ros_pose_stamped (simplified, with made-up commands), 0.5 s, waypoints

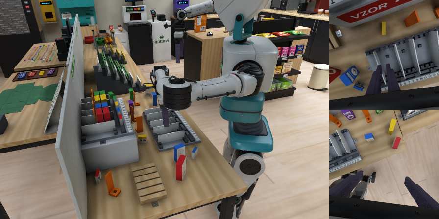R 400 -334 291, 0 0 -100, 0 -100 0, 128. L 386 164 113, -6 -3 -100, 35 -94 0, 14. Base. Camera 176 1070 706, 20 -85 -49, -98 -22 -3
right_pose: {position: {x: 0.4000, y: -0.3340, z: 0.2910}, orientation: {x: 1.000, y: 0.000, z: 0.000, w: 0.000}}
right_gripper: {position: 0.1280}
left_pose: {position: {x: 0.3861, y: 0.1637, z: 0.1134}, orientation: {x: 0.984, y: 0.176, z: -0.034, w: 0.007}}
left_gripper: {position: 0.0137}
base: {forward: 0.0000, left: 0.0000, turn_left: 0.000}

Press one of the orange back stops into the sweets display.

right_pose: {position: {x: 0.4002, y: -0.3340, z: 0.2909}, orientation: {x: 1.000, y: 0.000, z: 0.000, w: 0.000}}
left_pose: {position: {x: 0.4778, y: 0.1326, z: 0.1348}, orientation: {x: 0.978, y: -0.207, z: -0.013, w: -0.004}}
left_gripper: {position: 0.0477}
base: {forward: 0.0002, left: 0.0000, turn_left: 0.000}
